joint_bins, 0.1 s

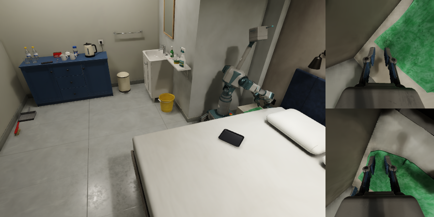R joints 83 16 -119 57 52 -31 132, 662 -135 388, 45 7 -89, -74 -54 -41, 24. L joints 83 5 -122 50 53 -34 34, 663 59 388, 47 -4 -88, -66 -68 -32, 24. Torso joints 133. Base. Camera -1383 -1871 1956, 22 80 -57, 97 -26 0

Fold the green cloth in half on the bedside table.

134 133 125 142 129 124 123 72 133 132 129 143 127 120 134 73 128 128 128 128
